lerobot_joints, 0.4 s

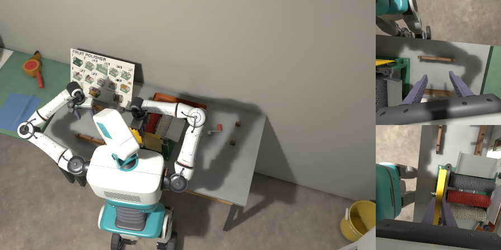R joints 129 12 -101 103 -53 81 3, 336 7 221, -1 0 -100, 99 -15 -1, 19. L joints 106 69 -81 112 -75 110 -129, 384 334 213, 0 0 -100, -9 100 0, 70. Torso joints 351. Base. Camera -559 -346 1832, 52 6 -85, 15 -99 2
{"right_j1.pos": 128.7, "right_j2.pos": 12.2, "right_j3.pos": -100.9, "right_j4.pos": 103.2, "right_j5.pos": -52.9, "right_j6.pos": 81.1, "right_j7.pos": 2.6, "right_grip.pos": 14, "left_j1.pos": 105.9, "left_j2.pos": 68.7, "left_j3.pos": -80.8, "left_j4.pos": 111.7, "left_j5.pos": -75.3, "left_j6.pos": 109.8, "left_j7.pos": -128.8, "left_grip.pos": 55, "t1.pos": 351.0, "forward.pos": 0.0, "left.pos": 0.0, "turn_left.pos": 0.0}

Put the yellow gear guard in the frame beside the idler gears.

{"right_j1.pos": 128.3, "right_j2.pos": 12.2, "right_j3.pos": -101.3, "right_j4.pos": 104.1, "right_j5.pos": -53.6, "right_j6.pos": 80.1, "right_j7.pos": 3.6, "right_grip.pos": 0, "left_j1.pos": 105.9, "left_j2.pos": 68.7, "left_j3.pos": -80.8, "left_j4.pos": 111.8, "left_j5.pos": -75.2, "left_j6.pos": 109.8, "left_j7.pos": -128.8, "left_grip.pos": 55, "t1.pos": 351.1, "forward.pos": -0.1, "left.pos": 0.0, "turn_left.pos": 0.0}
